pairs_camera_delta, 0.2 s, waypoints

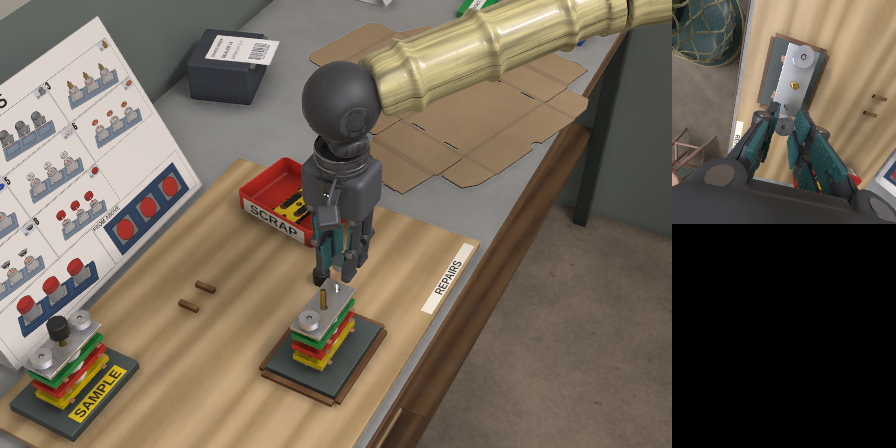R 8 38 1181, 1 74 68, -87 -32 36, 22. Camera 1774, -1 -74 -68

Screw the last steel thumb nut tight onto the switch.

position x=-7 y=+12 z=-5 grip=-11
